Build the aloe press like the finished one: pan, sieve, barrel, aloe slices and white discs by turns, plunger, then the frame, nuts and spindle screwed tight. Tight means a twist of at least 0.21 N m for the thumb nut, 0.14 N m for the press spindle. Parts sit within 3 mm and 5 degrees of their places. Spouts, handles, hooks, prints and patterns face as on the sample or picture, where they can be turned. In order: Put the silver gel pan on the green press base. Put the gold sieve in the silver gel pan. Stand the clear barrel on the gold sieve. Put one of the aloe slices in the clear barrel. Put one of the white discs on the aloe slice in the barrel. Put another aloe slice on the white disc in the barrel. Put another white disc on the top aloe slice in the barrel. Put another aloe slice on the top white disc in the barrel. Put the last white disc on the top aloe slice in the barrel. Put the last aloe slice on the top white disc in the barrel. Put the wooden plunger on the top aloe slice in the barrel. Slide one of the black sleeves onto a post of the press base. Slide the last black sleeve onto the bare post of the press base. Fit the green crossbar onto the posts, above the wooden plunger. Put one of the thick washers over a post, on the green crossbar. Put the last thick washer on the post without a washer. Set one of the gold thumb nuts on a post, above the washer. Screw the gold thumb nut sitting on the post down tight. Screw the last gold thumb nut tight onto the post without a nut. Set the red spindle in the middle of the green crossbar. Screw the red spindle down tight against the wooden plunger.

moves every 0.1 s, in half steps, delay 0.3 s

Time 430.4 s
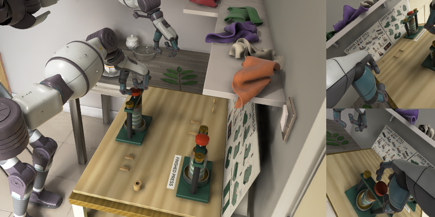C536 R483663493500600501598500521015t503534634i545581635m508556587e412621381 L514656567501600499416502555021t525471633i525413635m509445592e422599674

Rt511504498i492496497
Rt512503498i491496497
Rt513503497i491494497
Rt512504496i491493496
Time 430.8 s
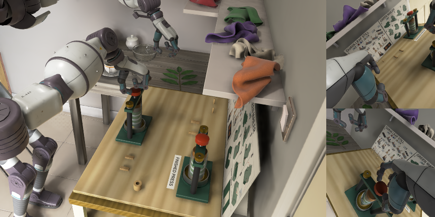C536 R483663493500600501598500522014t507534634i542582636m508556587e412620381 L514656566501600499416502555021t525471633i525413635m509445592e422598674

Rt511505496i493492496
Ri495491496
Rt503497499i497500499
Rt501496499i499504500
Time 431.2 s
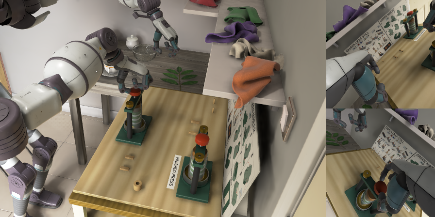C536 R483662493500600501598500521020t517532635i533588637m508556587e412620380 L514656566501600499416502555021t525471633i525413635m509445592e423599674

Rt500496499i501505500
Rt494498500i506503500
Rt486501500i514498500
Rt481505500i518493500
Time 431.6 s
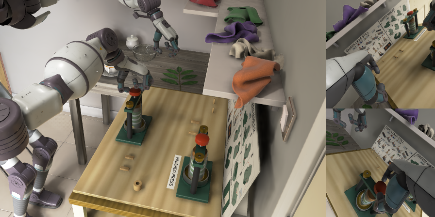C536 R484663493500600501598500522025t524527634i525589635m508556587e412621381 L514656567501600499416502555021t525471633i525413635m509445592e422599674

Rt484506500i514492500
Rt492507500i505492499
Rt501509499i498491498
Rt507511499i495490498
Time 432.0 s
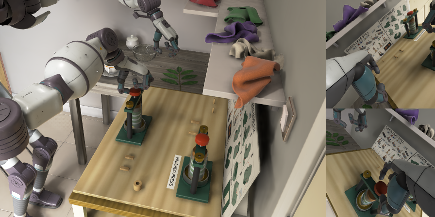C536 R483663493500600501598500522025t510527634i540589636m508556587e412621381 L514656567501600499416502555021t525471633i525413635m509445592e422599674

Rt508507499i495493498
R500502500t508505499i495495498
Rt509504498i494496497
Rt510504498i493496497
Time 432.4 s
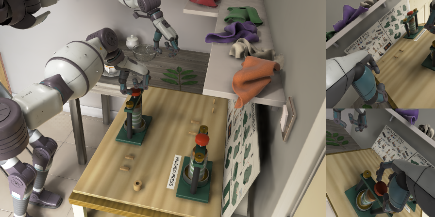C536 R483663493500600501598500521012t504536634i544579635m508556587e412621381 L514656567501600499416502555021t525471633i525413635m509445592e422599674

Rt512504498i492496497
Rt513503497i491495497
Rt513503497i491494497
Rt511504496i491492496
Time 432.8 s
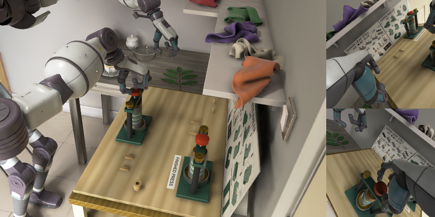C536 R483662493500600501598500522015t508534634i541583636m508556587e412620381 L514656566501600499416502555021t525471633i525413635m509445592e423599674

Rt509505496
Rt504497498i496499499
Rt502496499i499503500
Rt501495499i499505500
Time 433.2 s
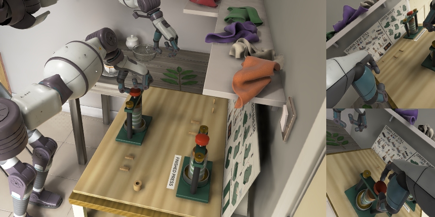C536 R483662492500600501598500521021t520531635i529588636m508556587e412620380 L514656566501600499416502555021t525471633i525413635m509445592e423599674

Rt497497500i503504500
Rt489500500i511500500
Rt482504500i517495500
Rt482506500i517492500
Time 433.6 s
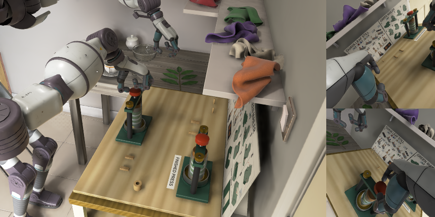C536 R483663493500600501598500522027t524526633i525591635m508556587e412621381 L514656567501600499416502555021t525471633i525413635m509445592e422599674

Rt489507500i509492500
Rt499508500i501492499
Rt505510499i495490498
Rt507510498i495491497
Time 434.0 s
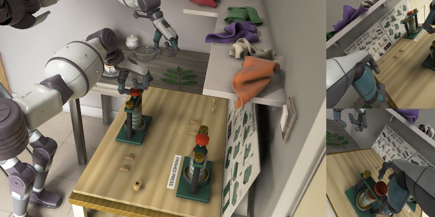C536 R483663493500600501598500522023t506528633i543588636m508556587e412621381 L514656566501600499416502555021t525471633i525413635m509445592e422599674

Rt507506499i495494498
Rt508505499i494495498
Rt510504498i493496497
Rt511504498i492496497
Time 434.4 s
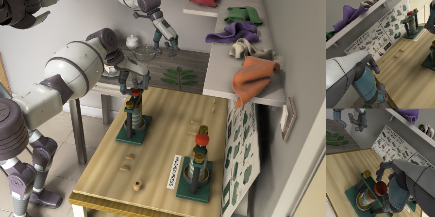C536 R483663493500600501598500521012t504535634i544580635m508556587e412621381 L514656566501600499416502555021t525471633i525413635m509445592e422598674

Rt512504497i491496497
Rt513504497i491494497
Rt512504496i491493496
Rt510505496i493491496
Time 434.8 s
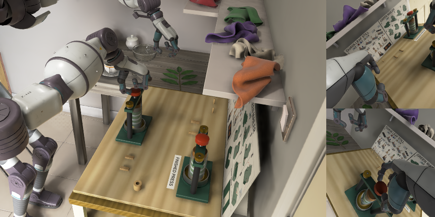C536 R483663493500600501598500521016t509534635i539584636m508556587e412621381 L514656566501600499416502555021t525471633i525413635m509445592e423599674

Rt508506496
Rt503504497i499494497
Rt502499498i500500499
Rt501496499i500505500
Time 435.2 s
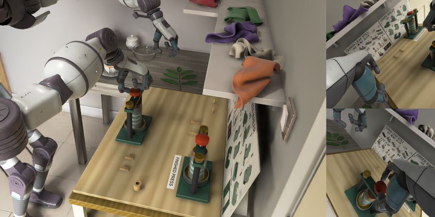C536 R483663493500600501598500521022t521530635i527588636m508556587e412621381 L514656566501600499416502555021t525471633i525413635m509445592e423599674

hold
hold
hold
Rt500499500
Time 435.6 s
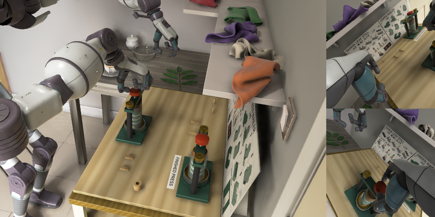C536 R483663493500600501598500522024t524528633i525588635m508556587e412621381 L514656566501600499416502555021t525471633i525413635m509445592e423599674

Rt500500501
Rt500499501i499501501m500499503
Rt500499501m500499505
Rm500499505
Rt500504499i500497499
Ri501495499
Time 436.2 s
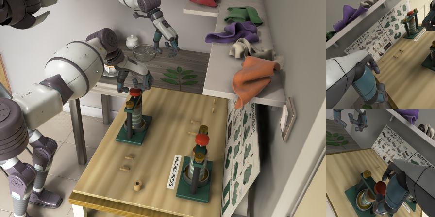C536 R483663493500600501598500521029t524524634i525593635m508556588e412621381 L514656567501600499416502555021t525471633i525413635m509445592e422599674

hold
Rt500504500i501495500
Rt500499500i500499500
Rt500502499i500497499m500500499
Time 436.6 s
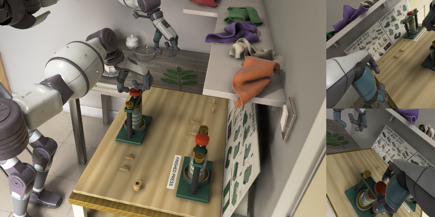C536 R483663493500600501598500521026t524527634i525590635m508555593e412621381 L514656567501600499416502555021t525471633i525413635m509445592e422599674

Rm500500496
Rt500504499i500496499
Rm500500496
Rm500500497
hold
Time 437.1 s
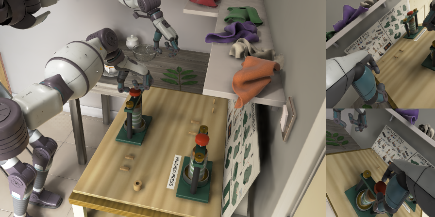C536 R483663493500600501598500521024t524528633i525588635m508555591e412621381 L514656567501600499416502555021t525471633i525413635m509445592e423599674

Rm500500498
hold
hold
hold
hold
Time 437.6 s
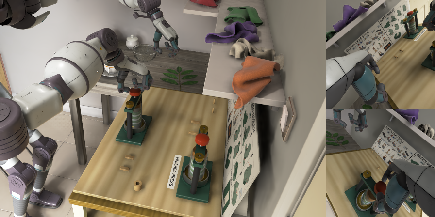C536 R483663493500600501598500521023t524528633i525588635m508555585e412621381 L514656567501600499416502555021t525471633i525413635m509445592e422599674

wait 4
Rt501505499i501496499m500500502
Rt500498500i500504500m500500503
Rt499497500i502505500m500500504
Rt492498500i508503500
Rt484501500i515498500m500501503
Rt481505500i518493500
Rt486507500i512492500m500501502
Rt495508500i504492500m500500502
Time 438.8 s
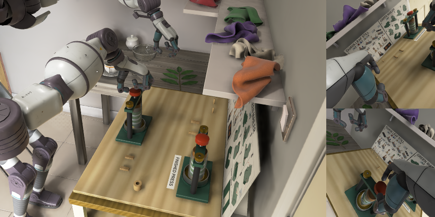C536 R483663493500600501598500521027t523526633i527592635m508555589e412621381 L514656567501600499416502555021t525471633i525413635m509445592e422599674

Rt503509499i497491498
Rt506510498i494490497
Rt507507499i495494498m500500501
Rt508505499i495495498
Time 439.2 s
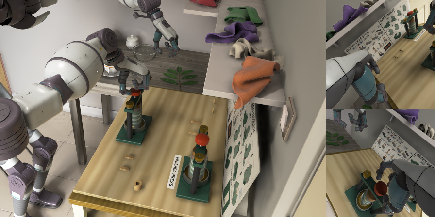C536 R483663493500600501598500521017t503533633i546584635m508556592e412621381 L514656567501600499416502555021t525471633i525413635m509445592e422599674

Rt510504498i494495497
Rt511504498i493496497m500500501
Rt512504498i491496497
Rt514503497i490495497
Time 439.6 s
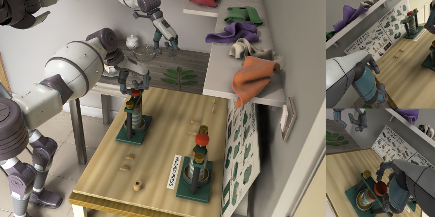C536 R483663493500600501598500522012t505535634i543581635m508555593e412621381 L514656567501600499416502555021t525471633i525413635m509445592e422598674

Rt514503497i490494497
Rt514504496i492492496
Rt512505496i494492496
Rt508505497i497492497
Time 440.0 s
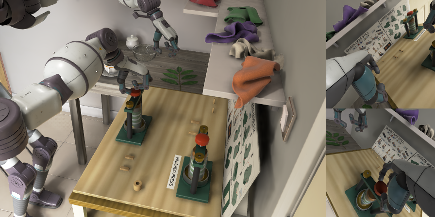C536 R483663493500600501598500522017t510534635i537586636m508555594e412621381 L514656566501600499416502555021t525471633i525413635m509445592e422599674

Rt505501498i498497498
Rt504496499i499504500
Rt504495499i500505500
Rt502496500
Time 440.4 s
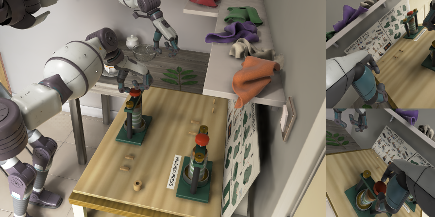C536 R483662492500600501597500522021t520530634i526588635m508555594e412620380 L514656566501600499416502555021t525471633i525413635m509445592e423599674

hold
hold
hold
hold
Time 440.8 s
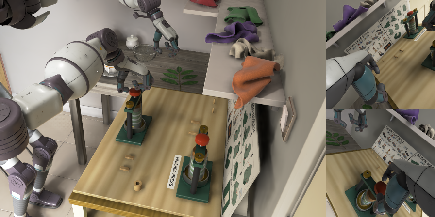C536 R483663493500600501598500522028t524526633i525592635m508555594e412621381 L514656567501600499416502555021t525471633i525413635m509445592e422599674

Rt500499501i499500501m500499499
hold
Rt500502500i500498500
Rt500504499i501495499
hold
Rt500505500i500495500
Ri499500500
Rt500502499i500497499m500500499
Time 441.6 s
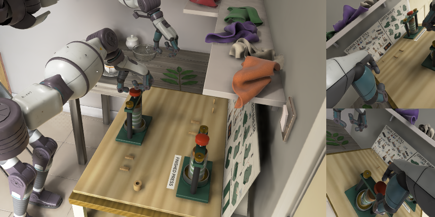C536 R483663493500600501598500521028t524525634i525592636m508554593e412621381 L514656567501600499416502555021t525471633i525413635m509445592e422599674

R500502500500502500500m500500498
R500502500500512500500t500502499i501495499m500500497
R500500500500524500500m500500497
R500500500500530500500
R498502500500530500500t502503499
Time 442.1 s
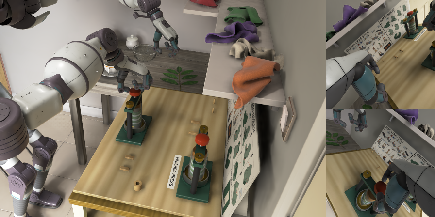C536 R483663493500600501598500521023t524528633i525588635m508554592e412621381 L514656567501600499416502555021t525471633i525413635m509445592e422599674

R498502498500530500500t502504499m500500499e518498518
R498502498498530500500i500495499m500500498
R500502498498530500500
R498502500498530500500t501505498i500494498m500500498
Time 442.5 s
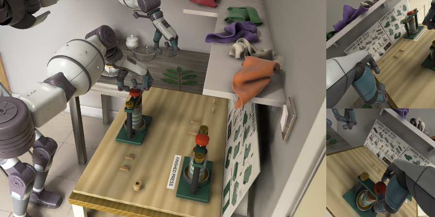C536 R483662493500600502600500501023t523528633i526587635m508554589e416622384 L514656567501600499416502555021t525471633i525413635m509445592e422598674

R498502500498532500500t502506498
R498504500498532500500t502507498i501493498
R498504500500530500500m500500499e522500526
R498502500500528500500t503508498i501492498e524482523
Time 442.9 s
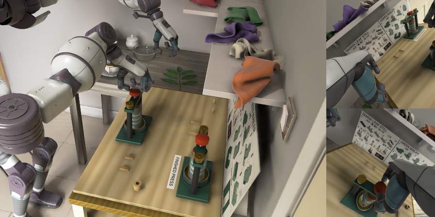C536 R483662493501600502598500479022t523528633i525587635m508554587e420622389 L514656567501600499416502555021t525471633i525413635m509445592e423598674

R498502500498522502500e520478518
R498502500498514502500t503509497i501491497m500500498e516480515
R498502502498512500500
R498502500500512500500e510486510
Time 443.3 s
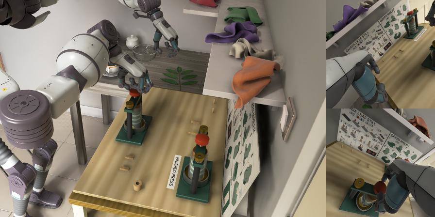C536 R483662493501600502591499458022t522529633i526587635m508555586e424622394 L514656566501600499416502555021t525471633i525413635m509445592e423599674

R498502500500510502500t505510497i501489497m500500499
R498502500500510502500e508484508
R500502502500512500500t505512496i501488496m500500499
R498504502500512500500e511486512
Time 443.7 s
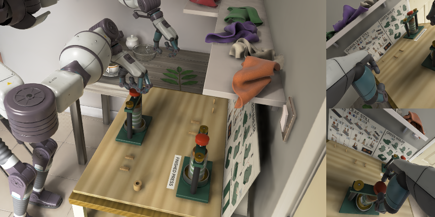C536 R483662493501600501587499450022t521529633i526588635m508555584e427618396 L514656566501600499416502555021t525471633i525413635m509445592e423599674

R498504502498512502500
R500500500500496500500t506513496i502487496m500501498e498506500
Re492514494
Rt505515495i502486495
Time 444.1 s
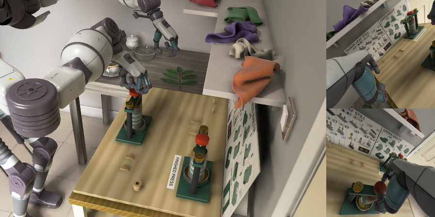C536 R483662493501600501583500444022t522529633i526587635m509555583e428615397 L514656566501600499416502555021t525471633i525413635m509445592e423599674

Rt504516494i502484494
hold
R501500504500504500500t504518494i502483494m500500499
R500500502500510500500e508488510
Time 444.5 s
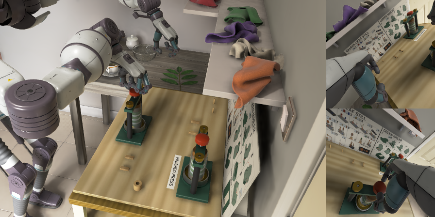C536 R483662492502600501584499446022t524529634i526587635m509556581e428616396 L514656566501600499416502555021t525471633i525413635m509445592e422599674

R500500502500516500500e513478513
R500500502500518500500t506519493i503482493m500500498e514478515
R500502502500514500500
Re506492507
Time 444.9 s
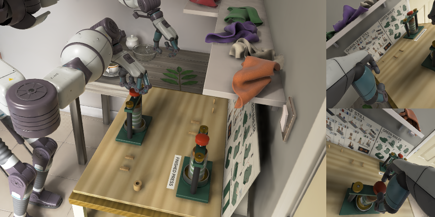C536 R483662492502600501582499443022t522529634i525587635m509556581e429615397 L514656566501600499416502555021t525471633i525413635m509445592e422599674

hold
hold
R500502502500504502500
hold
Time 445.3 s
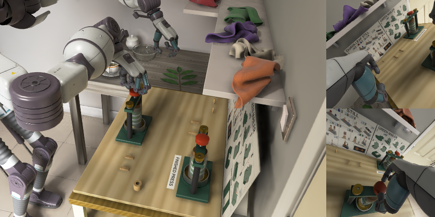C536 R483662493502600501578499437022t521529634i525587636m509556579e430612399 L514656566501600499416502555021t525471633i525413635m509445592e423598674

hold
R500500500500500500500
Rt508519493
hold
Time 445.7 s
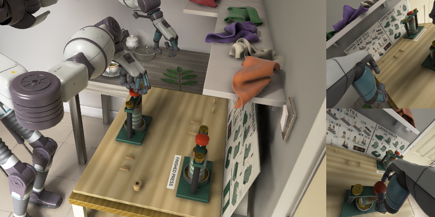C536 R483662493502600501577500436022t521529634i525587636m509556579e430612399 L514656566501600499416502555021t525471633i525413635m509445592e423598674

hold
R500500500500500500500
hold
hold
Rt508520492
